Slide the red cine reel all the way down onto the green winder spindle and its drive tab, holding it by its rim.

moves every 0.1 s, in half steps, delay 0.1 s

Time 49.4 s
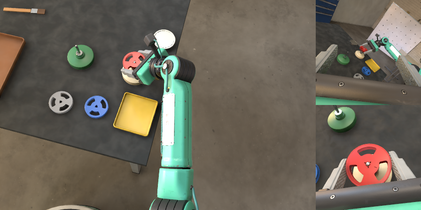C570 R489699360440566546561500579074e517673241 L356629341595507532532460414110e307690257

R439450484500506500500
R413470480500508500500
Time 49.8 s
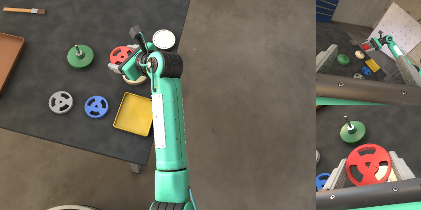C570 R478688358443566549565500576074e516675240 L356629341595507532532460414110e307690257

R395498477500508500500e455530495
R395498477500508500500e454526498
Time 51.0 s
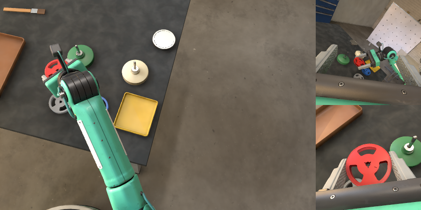C570 R432692348449566556574500568074e496687237 L356629341595507532532460414110e307690257

hold
R510492518
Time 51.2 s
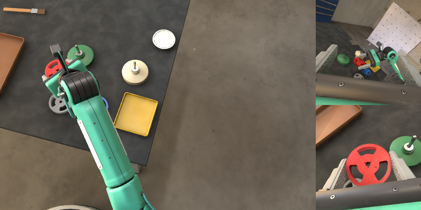C570 R433692348449566556574500567074e496687237 L356629341595507532532460414110e307690257

R526484556500504500500
R536486585500506500500e483448553
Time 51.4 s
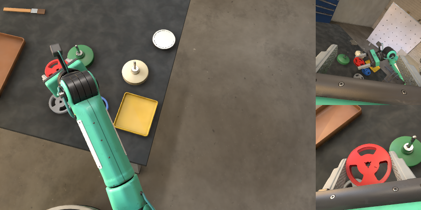C570 R433692350450566556574500567074e496686238 L356629341595507532532460414110e307690257

R538498590500508500500e475444554
R534510581502508499500
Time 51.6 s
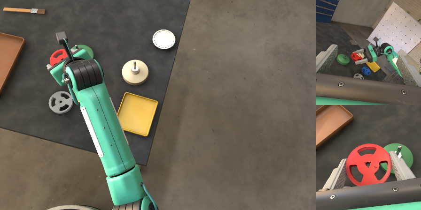C570 R437691359451566557576500565074e495681243 L356629341595507532532460414110e307690257

R529514564502506499500
R522514541502504499500
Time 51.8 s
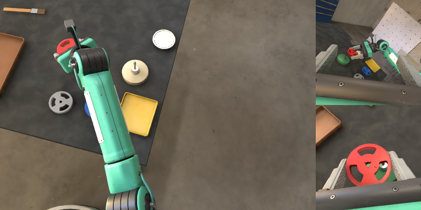C570 R440692368452566558577500563074e492675248 L356629341595507532532460414110e307690257

R511506517
hold
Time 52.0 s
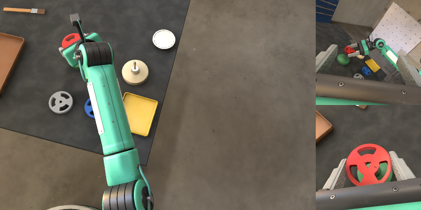C570 R442694373453566559578500562074e491672251 L356629341595507532532460414110e307690257

R501496497
hold
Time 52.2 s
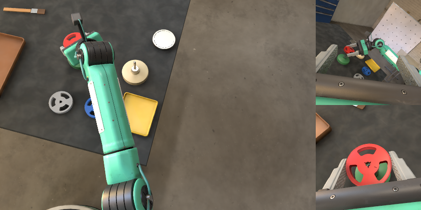C570 R443694374453566559578500562074e491671251 L356629341595507532532460414110e307690257

R499498498
R497502499
R497506499
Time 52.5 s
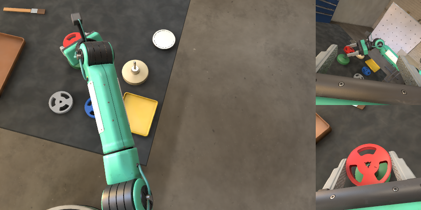C570 R443694374453566559578500562074e490671251 L356629341595507532532460414110e307690257

R499512498
R500518496
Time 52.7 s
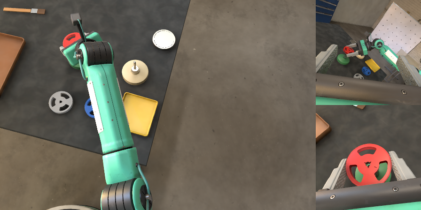C570 R442695374453566559578500562074e490671251 L356629341595507532532460414110e307690257

R500524496
R501530497
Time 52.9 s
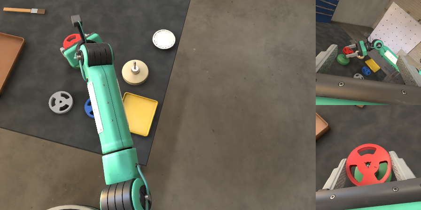C570 R442697374453566559578500562074e490672251 L356629341595507532532460414110e307690257

R501532497
R501530497
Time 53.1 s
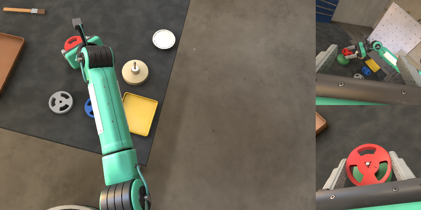C570 R442700374453566559578500562074e489672251 L356629341595507532532460414110e307690257

R501524497
R500514496500496500500
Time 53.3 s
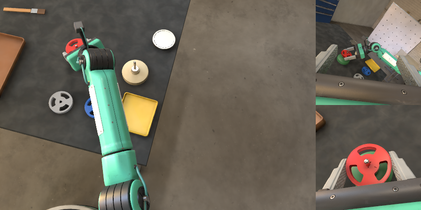C570 R442704374453566559578500562074e489673250 L356629341595507532532460414110e307690257

R498506496500488500500
R498504496500482500500
